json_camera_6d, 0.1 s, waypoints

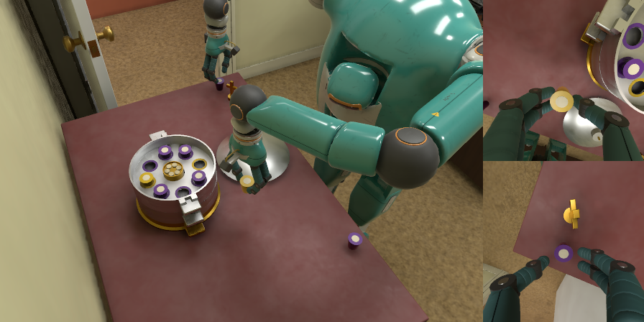R -75 -289 1333, 0 66 75, -57 62 -54, 42, tips 0 -30 146, 12 29 147, -12 29 147. L 12 46 942, -1 66 75, -75 -50 43, 24, tips 0 20 145, 12 -21 147, -12 -21 146. Base. Camera 1680, 0 -66 -75
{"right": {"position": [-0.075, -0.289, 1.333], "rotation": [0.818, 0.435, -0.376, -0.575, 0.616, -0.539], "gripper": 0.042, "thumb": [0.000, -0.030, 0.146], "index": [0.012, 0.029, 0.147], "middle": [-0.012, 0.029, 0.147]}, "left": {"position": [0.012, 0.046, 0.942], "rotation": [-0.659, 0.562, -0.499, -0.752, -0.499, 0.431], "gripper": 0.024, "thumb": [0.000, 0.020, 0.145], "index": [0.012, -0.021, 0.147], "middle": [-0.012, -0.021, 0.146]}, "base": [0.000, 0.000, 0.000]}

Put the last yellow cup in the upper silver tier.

{"right": {"position": [-0.075, -0.289, 1.333], "rotation": [0.818, 0.435, -0.376, -0.575, 0.616, -0.539], "gripper": 0.042, "thumb": [0.000, -0.030, 0.146], "index": [0.012, 0.029, 0.147], "middle": [-0.012, 0.029, 0.147]}, "left": {"position": [-0.018, 0.010, 0.934], "rotation": [-0.787, 0.464, -0.406, -0.616, -0.592, 0.520], "gripper": 0.010, "thumb": [0.000, 0.016, 0.145], "index": [0.012, -0.017, 0.146], "middle": [-0.012, -0.018, 0.146]}, "base": [0.000, 0.000, 0.000]}
